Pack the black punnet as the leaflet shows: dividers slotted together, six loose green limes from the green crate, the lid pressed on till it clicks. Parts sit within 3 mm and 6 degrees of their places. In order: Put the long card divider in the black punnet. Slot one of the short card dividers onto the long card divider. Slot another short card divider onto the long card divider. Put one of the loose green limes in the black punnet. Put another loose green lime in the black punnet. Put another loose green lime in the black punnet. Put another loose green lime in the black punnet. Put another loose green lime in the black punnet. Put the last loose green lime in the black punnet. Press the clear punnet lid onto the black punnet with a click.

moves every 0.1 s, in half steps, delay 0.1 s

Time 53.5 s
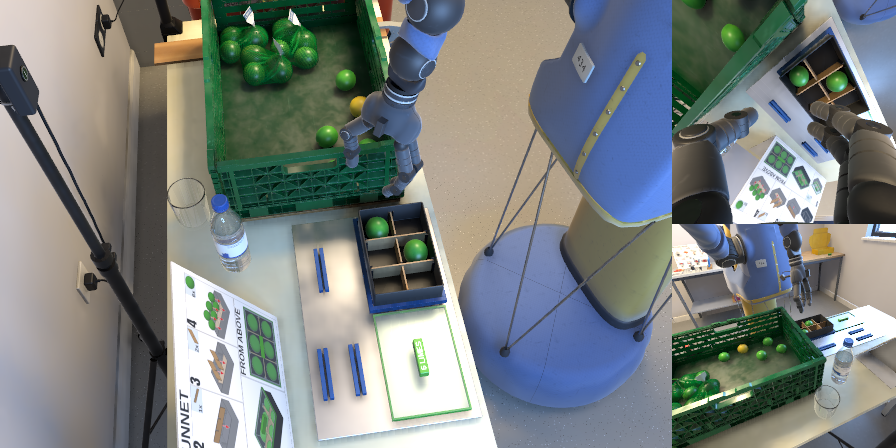C556 R510754457477596488583513445068t500454677i515544678m485544678e493630557

R481410546499472506500e541482616
R474424563501472506500
R468442578503472505500
R462464585506474503500
R462498589508476503500e525544611
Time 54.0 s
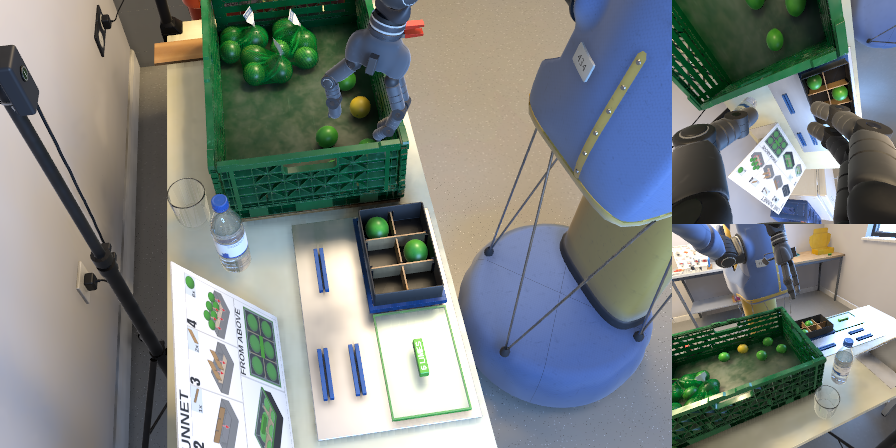C556 R503734473476595482593518468068t500454677i515544678m485544678e504627587

R465530582510476504500e516550590
R474562563510478502500e497560558
R481586544510480502500e480564535
R487600528508484503500e473560518
R493602517504488503500e470562508
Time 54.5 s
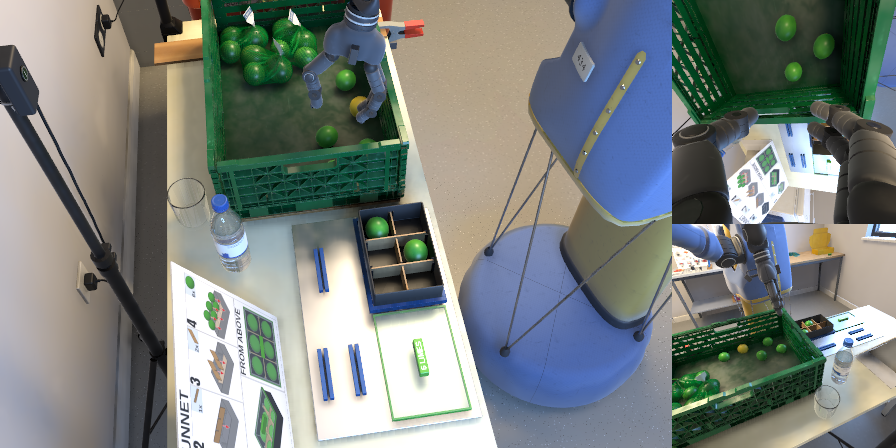C556 R495748490478596484597520490068t500454677i515544678m485544678e505640607

R498602510e468564499
R501602506e467564493
R504592501
R505584497
R503560496
